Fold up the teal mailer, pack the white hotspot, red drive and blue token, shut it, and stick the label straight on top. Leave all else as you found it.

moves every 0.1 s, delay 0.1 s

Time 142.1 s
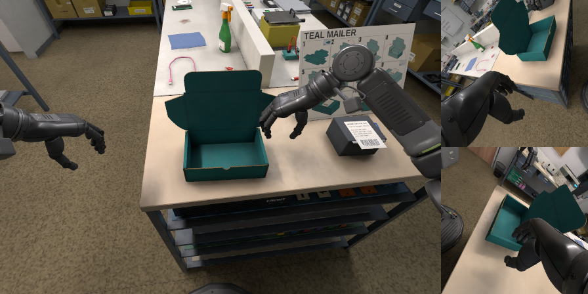C550 R542603350500600501401499512049t515515624i521579625m504579625r488580621l472581610e608581291 L423598326500600500436500423048t515485624i521422625m504422625r488421622l473419609e365559244 E500548

R543496499505516502500t500489500i500511500l501508499e532495469
R543496498505515503500i500507500m500507500
R542496499505516503500l500503499
R541497500504516503500
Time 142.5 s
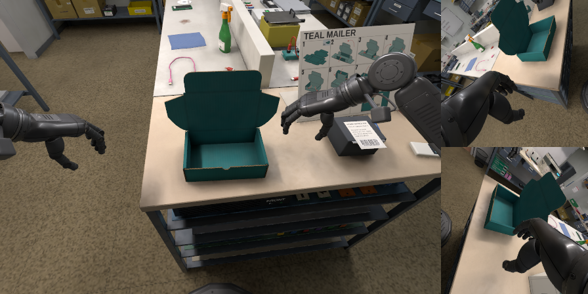C550 R561602351496600509407494536071t515504624i521589625m504590625r488589621l474588609e620580279 L423598326500600500436500423048t515485624i521422625m504422625r488421622l473419609e364559244 E500548

R540496500504516502500
R540496500504516502500
R540496500505516502500
R538497500504514503500
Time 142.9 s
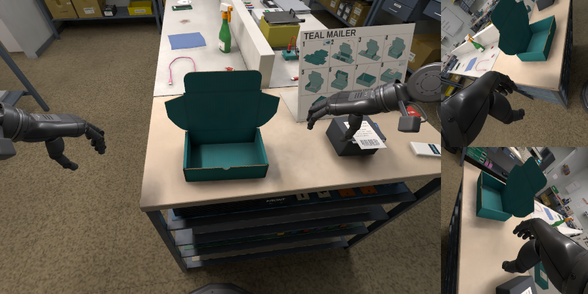C550 R577600351496599516418488555071t515504624i521590625m504590625r488590621l473591608e629576266 L423598326500600500436500423048t515485624i521422625m504422625r488421622l473419609e364559244 E500548

R525498500503509502500
hold
hold
R499499500
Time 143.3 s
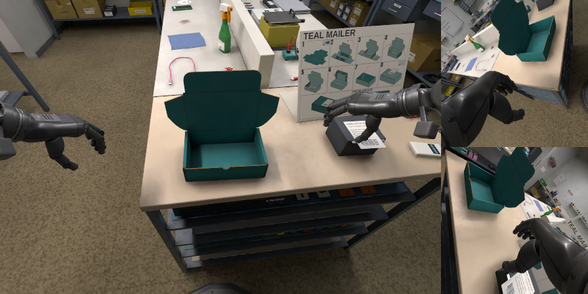C550 R582600352495598518421485560071t515504624i521590625m504590625r488590621l473591608e631575261 L423598326500600500436500423048t515485624i521422625m504422625r488421622l473419609e364559244 E500548

hold
B500497502
B502489510
B505476520
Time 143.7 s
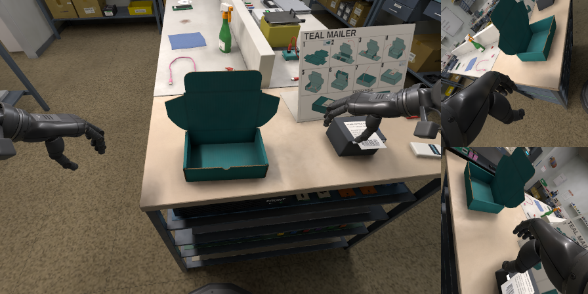C550 R582600352496598518421486560071t515504624i521590625m504590625r488590621l473591608e632575261 L423598326500600500436501423048t515485624i521422625m504422625r488421622l473419609e365559244 E500548

B507463531
B509453539
B511446545
B513441549
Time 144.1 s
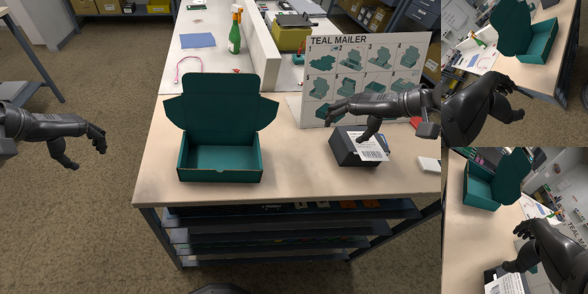C549 R582600352495598518421486560071t515504624i521590625m504590625r488590621l473591608e632574261 L424598326500600501436500423048t515485624i521422625m504422625r488421622l473419609e365559245 E500548

B513440550
B513441550
B511446546
B510452540
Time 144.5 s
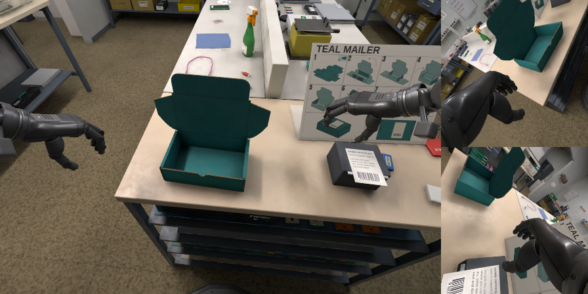C550 R581600352495598518421486559071t515504624i521590625m504590625r488590621l473591608e630575261 L423598326500600500436500423048t515485624i521422625m504422625r488421622l473419609e363559244 E500548

B508462532
B505474522
B502486512
hold
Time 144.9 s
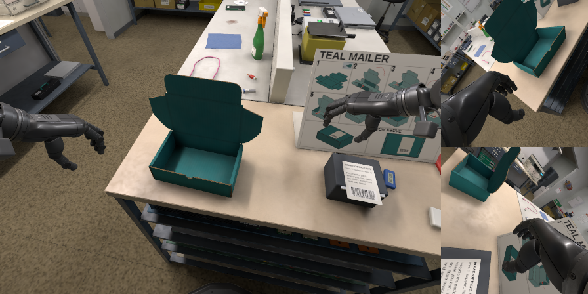C550 R580600351495598517421486559071t515504624i521590625m504590625r488590621l473591608e629575261 L422598326500600500436500423048t515485624i521422625m504422625r488421622l473419609e362558243 E500548

hold
hold
hold
hold
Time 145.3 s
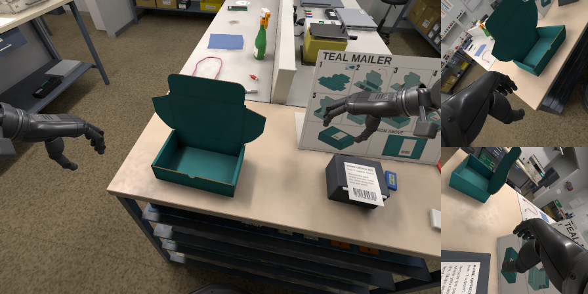C550 R582600352496598518421486559071t515504624i521590625m504590625r488590621l473591608e632575261 L423598326500600500436500423048t515485624i521422625m504422625r488421622l473419609e365559244 E500548

hold
hold
hold
hold
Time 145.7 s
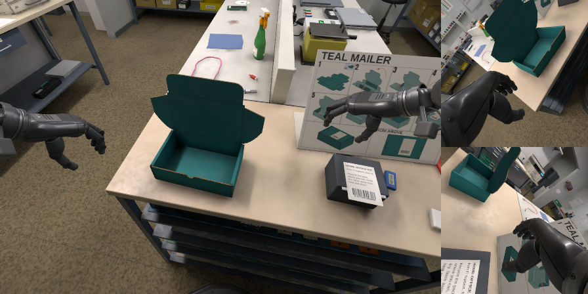C550 R581600352495598518421486559071t515504624i521590625m504590625r488590621l473591608e631575261 L423598326500600500436500423048t515485624i521422625m504422625r488421622l473419609e364559244 E500548

E490498
E465495
E431490
E399486
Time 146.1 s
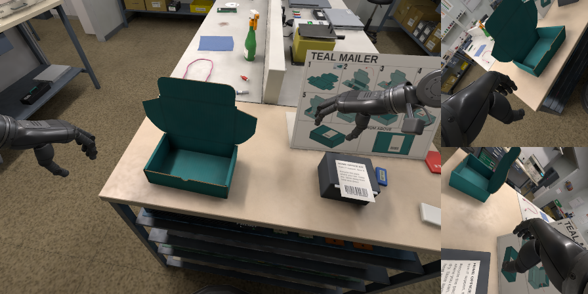C549 R567600360493598517415486550071t515504624i521590625m504590625r488590621l473591608e627575276 L412598317500600500446500416048t515485624i521422625m504422625r488421622l473419609e363559228 E493547

E379484
E376483
E390485
E421489
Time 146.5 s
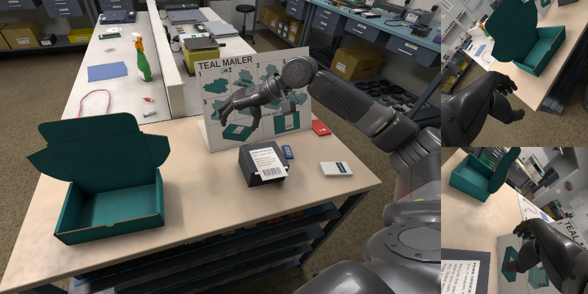C544 R490602374486598511401486498071t515504624i521590625m504590625r488590621l473591608e584576334 L380600257500600500497500400048t515485624i521422625m504422625r488421622l473419609e384561156 E462543

hold
hold
hold
hold
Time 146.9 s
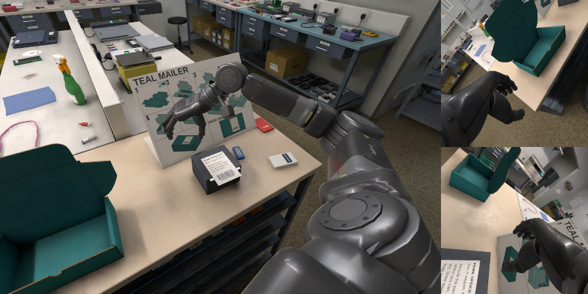C543 R474602372484598509402486488071t515504624i521590625m504590625r488590621l473591608e573577342 L378600244500600500508500400048t515485624i521422625m504422625r488421622l473419609e393561144 E456542

hold
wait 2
R514498514501508502500
R528497527501515505500
R537496535502519506500
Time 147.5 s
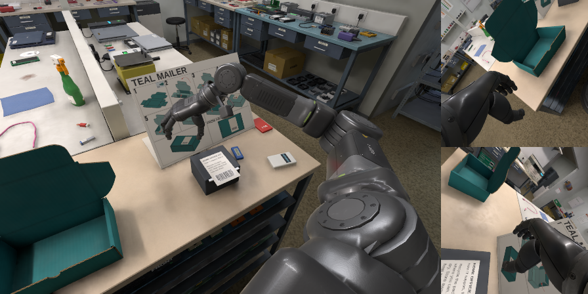C543 R478602376484598511401484494071t515504624i521590625m504590625r488590621l473591608e578574340 L378600243500600500508500400048t515485624i521422625m504422625r488421622l473419609e393561144 E456542

R536496534502519506500
R535496535502520506500
R534496534502520506500
R534496534502519506500
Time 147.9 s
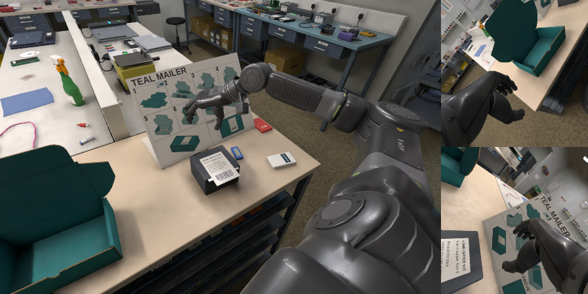C543 R491601390479596519405475520071t515504624i521590625m504590625r488590621l473591608e589562334 L378600243500600500508500400048t515485624i521422625m504422625r488421622l473419609e393561144 E456542

R533496534502519506500
R533496534502519506500
R534496535502520506500
R534497534502519506500
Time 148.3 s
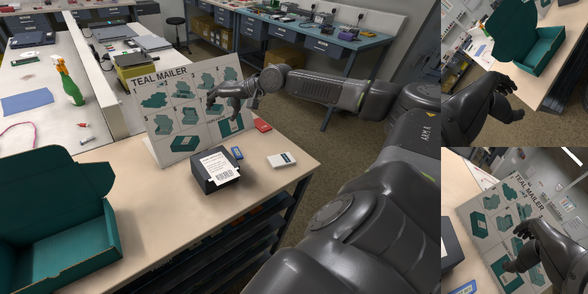C543 R505599404477593527417466544071t515504624i521590625m504590625r488590621l473591608e594551330 L378600243500600500508500400048t515485624i521422625m504422625r488421622l473419609e393561144 E456542

R534497534502519506500
R533496534502519506500
R533496534502520505500
R533496534502520505500
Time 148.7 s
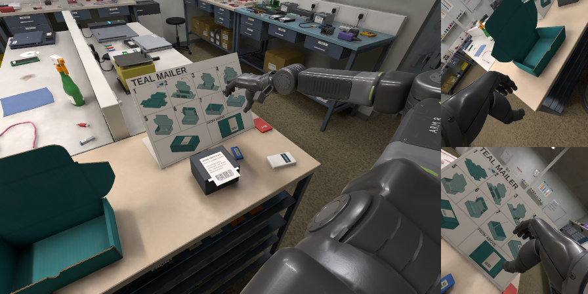C543 R519598419477591535435459563071t515504624i521590625m504590625r488590621l473591608e595546329 L378600243500600500508500400048t515485624i521422625m504422625r488421622l473419609e393561144 E456542

R534496534502520506500
R533497535501519506500
R531499535501519506500
R521511535502516505500
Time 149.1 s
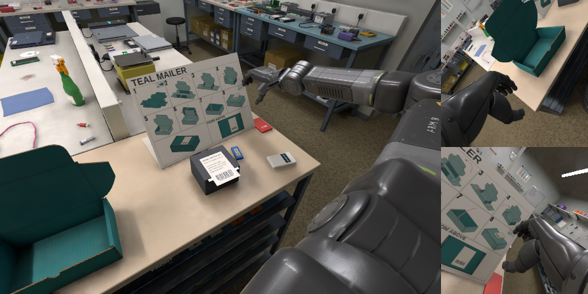C543 R532596433480588543457453577071t515504624i521590625m504590625r488590621l473591608e594551330 L378600243500600500508500400048t515485624i521422625m504422625r488421622l473419609e393561144 E456542

R511522533502512503500
R503521521
R500508509500502500500
hold
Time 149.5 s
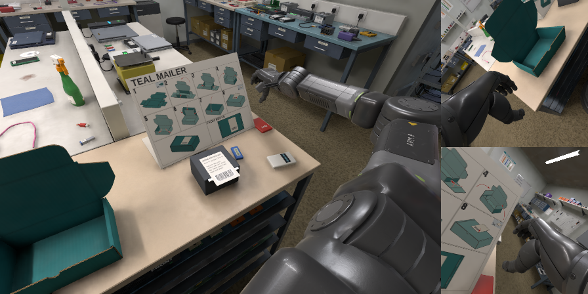C543 R537603444483587547470450582071t515504624i521590625m504590625r488590621l473591608e590563333 L378600243500600500508500400048t515485624i521422625m504422625r488421622l473419609e393561143 E456542

hold
hold
hold
hold
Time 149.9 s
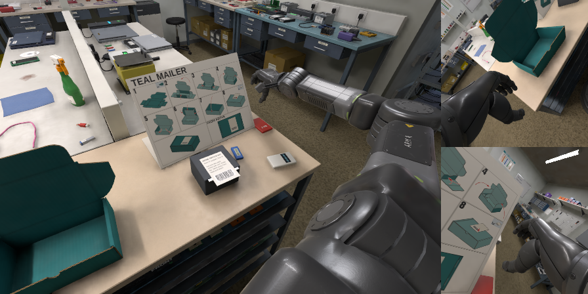C543 R537603444483587547471450582071t515504624i521590625m504590625r488590621l473591608e589564334 L378600243500600500508500400048t515485624i521422625m504422625r488421622l473419609e393561144 E456542

R497500499
hold
R498499499
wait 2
R494508502
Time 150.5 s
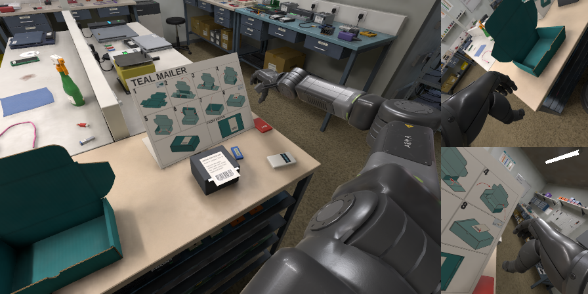C543 R537603444483587547470450582071t515504624i521590625m504590625r488590621l473591608e589564334 L378600243500600500508500400048t515485624i521422625m504422625r488421622l473419609e393561143 E456542

R489515504500501500500
R486517502
R487510499
R487504495
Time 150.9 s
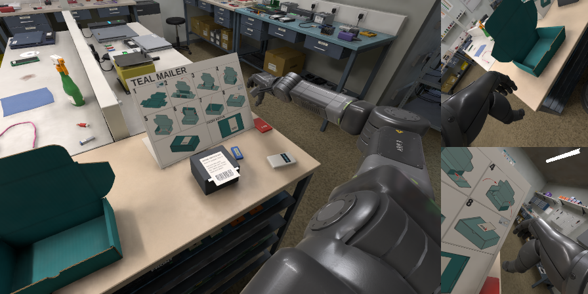C543 R533609444483587547471450582071t515504624i521590625m504590625r488590621l473591608e586570335 L378600243500600500508500400048t515485624i521422625m504422625r488421622l473419609e393561143 E456542

R487500493e500501499
R487499492
R486498492
R485499492i501500500
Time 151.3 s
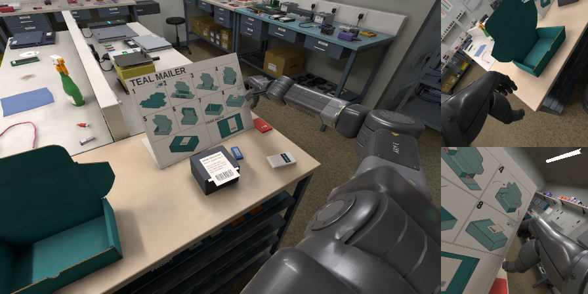C543 R528609442483587547471450582071t515504624i520590625m504590625r488590621l473591608e586571335 L378600243500600500508500400048t515485624i521422625m504422625r488421622l473419609e392561143 E456542

R485499492
R484499492
R485499492
R485499492
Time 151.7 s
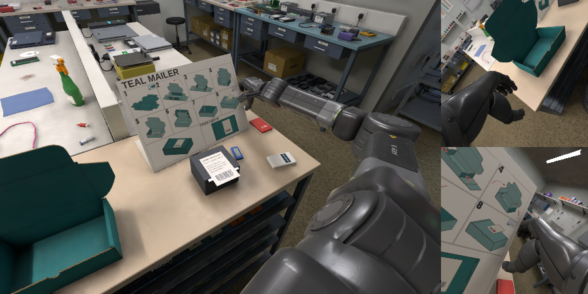C543 R522609439483587547471450582071t515504624i521590625m504590625r488590621l473591608e585573335 L378600243500600500508500400048t515485624i521422625m504422625r488421622l473419609e393561143 E456542

R485499493
R485499493
R485498493
R485498492
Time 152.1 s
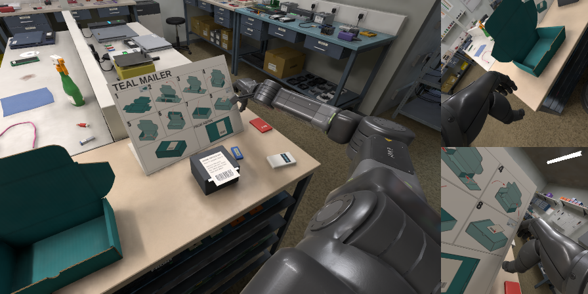C543 R517609436483587547471450582071t515504624i521590625m504590625r488590621l473591608e584576335 L378600243500600500508500400048t515485624i521422625m504422625r488421622l473419609e393561143 E456542

R487499493
R496498499
R507498506i501500500
R513497509
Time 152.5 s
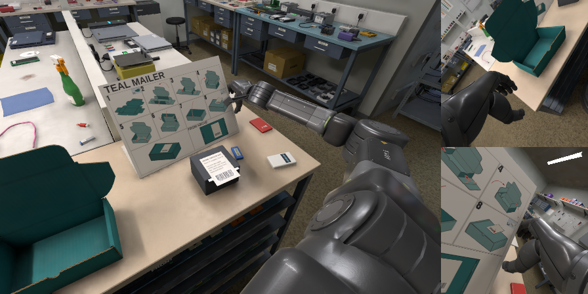C543 R514609436483587547471450582071t515504624i521590625m504590625r488590621l473591608e583577335 L378600243500600500508500400048t515485624i521422625m504422625r488421622l473419609e393561144 E456542

R513497509
R509498506i499500500
hold
hold
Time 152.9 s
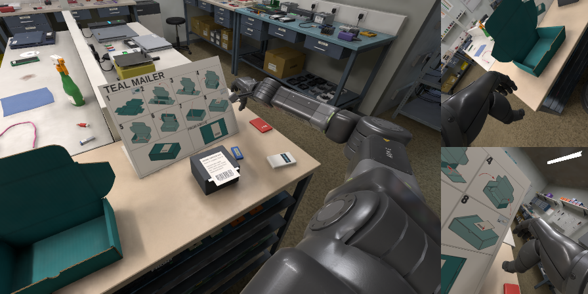C543 R518609438483587547471450582071t515504624i521590625m504590625r488590621l473591608e583575335 L378600243500600500508500400048t515485624i521422625m504422625r488421622l473419609e393561143 E456542

hold
R503500499498507501500t500502500i500499500r500499500l500499500
R508500498495514502500i500498500m500498500
R510500498493518503500
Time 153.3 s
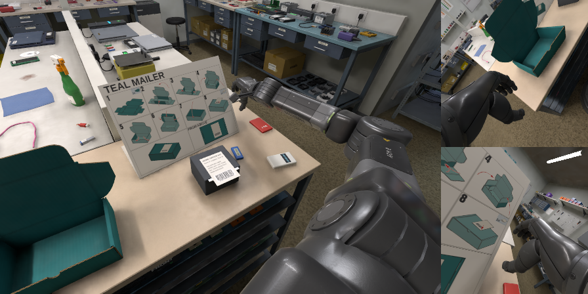C543 R519609438485588546477452584070t515504624i521589625m504590625r488589621l473590609e583577335 L378600243500600500508500400048t515485624i521422625m504422625r488421622l473419609e393561143 E456542

R511499498493518503500
R510501498493517502500
R510501498493518502500
R510501499493518502500
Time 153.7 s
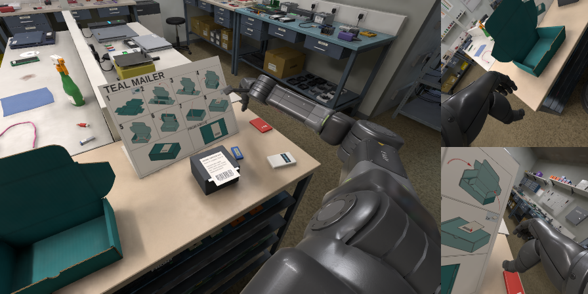C543 R524610437493591540500460592068t515505624i521588625m504588625r488589621l474587610e579580337 L378600243500600500508500400048t515485624i521422625m504422625r488421622l473419609e393561144 E456542

R511500499493518502500
R511500499493517502500e487503507
R511500498493517502500e486502507
R511501498492518503500e484503507
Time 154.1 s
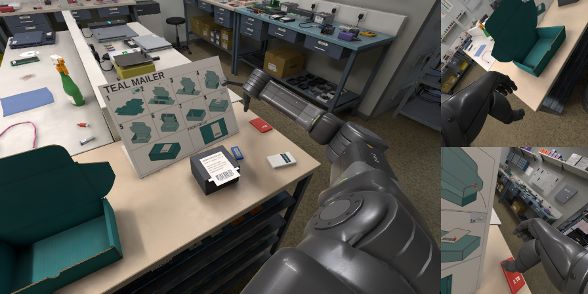C543 R529610436498595532525470592068t515505624i521588625m504588625r488589621l474587610e574582339 L378600243500600500508500400048t515485624i521422625m504422625r488421622l473419609e393561143 E456542

R511501498493518503500
R511501499493518502500
R511500499493517502500
R510501499493518502500
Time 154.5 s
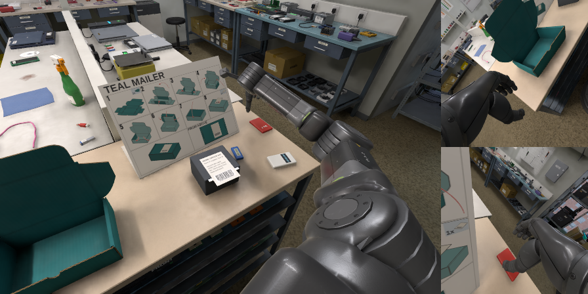C543 R533611436501598522548480585068t515505624i521588625m504588625r488589621l474587610e567583342 L378600243500600500508500400048t515485624i521422625m504422625r488421622l473419609e393561143 E456542

R511501498493518502500
R511501498493518502500
R512502498493517502500
R512504499493517502500
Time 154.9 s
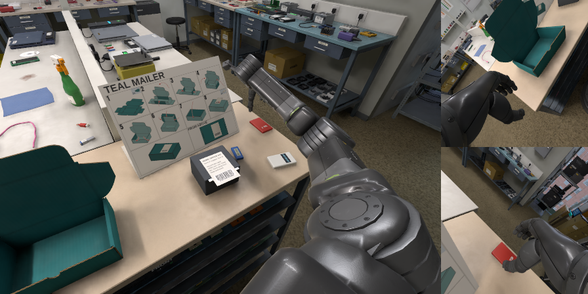C543 R538612435502599511569490572068t515505624i521588625m504588625r488589621l474587610e559583345 L378600243500600500508500400048t515485624i521422625m504422625r488421622l473419609e393561143 E456542

R512507499493517503500
R509518498494515502500
R507526498495512501500
R504521499
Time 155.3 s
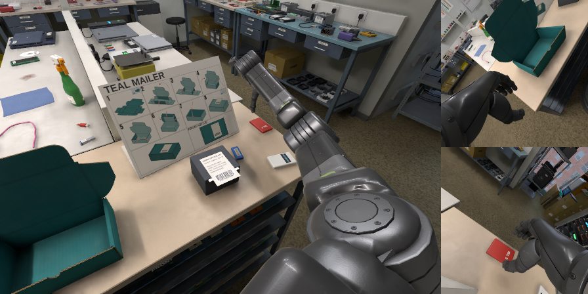C543 R542618434500600502583499556068t515505624i521588625m504588625r488589621l474587610e551582347 L378600243500600500508500400048t515485624i521422625m504422625r488421622l473419609e393561143 E456542

R502508500
hold
hold
R500498499
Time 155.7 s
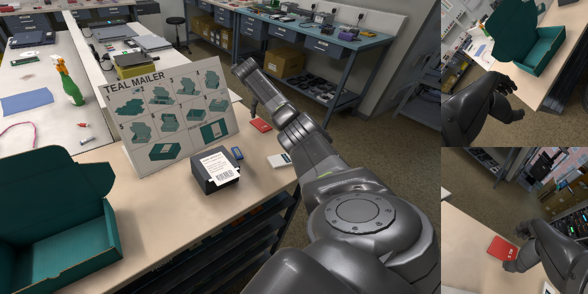C543 R543622434500600500585500553068t515505624i521588625m504588625r488589621l474587610e551582347 L378600243500600500508500400048t515485624i521422625m504422625r488421622l473419609e393561143 E456542

R499505499l499504499
R498516500500499500500
R497524500
R497524500500499500500
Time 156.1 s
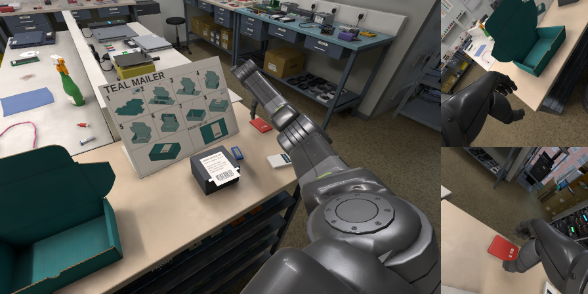C543 R543626434500600500585500553067t515505624i521588625m504588625r488589621l473590609e550584346 L378600243500600500508500400048t515485624i521422625m504422625r488421622l473419609e393561143 E456542

R498521499
R499517499
R500512499
R500505500
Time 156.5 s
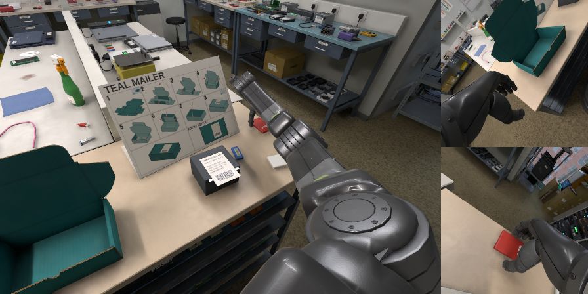C543 R542634434500600500584500554067t515505624i521588625m504588625r488589621l473591609e548587345 L378600243500600500508500400048t515485624i521422625m504422625r488421622l473419609e393561143 E456542

hold
Rm500501500
hold
R500500499
Rm500501501
Rt500506500i500494500m500495500r500495500l500495500
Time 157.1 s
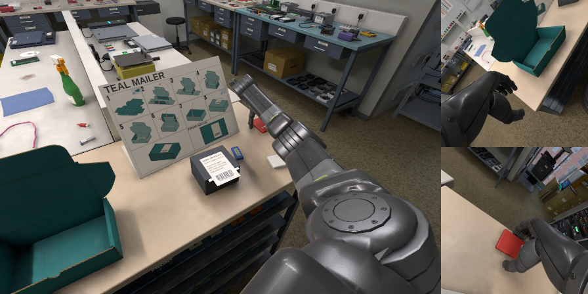C543 R542635434500600500584500554068t515505624i521588625m504588625r488589621l473591609e548587345 L378600243500600500508500400048t515485624i521422625m504422625r488421622l473419609e393561143 E456542

R500500500
Rt500506500m500495500r500495500l500495500
Rt500505500i500495500m500495500r500495500l500495500
Rt500505500i500495500m500495500r500495500l500494500
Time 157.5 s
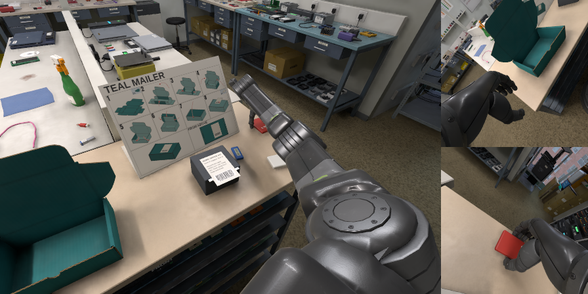C543 R542635434500600500584500554058t515510624i521583625m504584625r488584621l473585609e548587346 L378600243500600500508500400048t515485624i521422625m504422625r488421622l473419609e393561144 E456542

Rt500505500i500495500r500495500l500495500
Rt500500501i500495500m500495500r500495500l500495500
Rm500501500r499500500l500494500
Rt500508500i500497500m500499500r500499500l500499500
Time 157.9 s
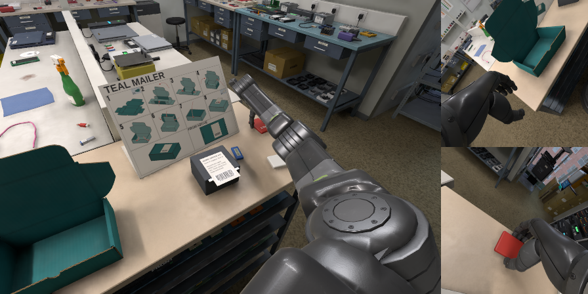C543 R542635434500600500584500554054t515511625i521579625m504579625r488579622l473578609e548587346 L378600243500600500508500400048t515485624i521422625m504422625r488421622l473419609e393561144 E456542

Rt500518498i500495500m500498500r500499500
Rt501525496i500491499m500494499r500497500l500502500
Rt501523496i500490499
Rt501523496i500487498m500492499l500498500
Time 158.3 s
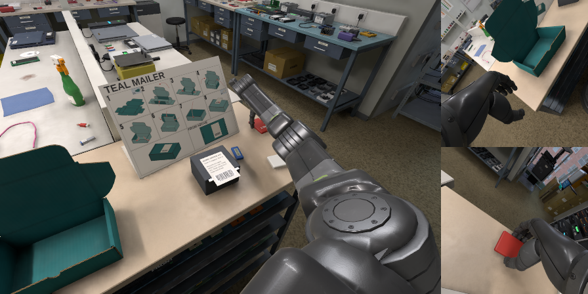C543 R542635434500600500584500554051t516514625i521580626m504580625r487580622l473577609e548587346 L378600243500600500508500400048t515485624i521422625m504422625r488421622l473419609e393561144 E456542

Rr500496499
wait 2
R500488500
R500474500
R500456500
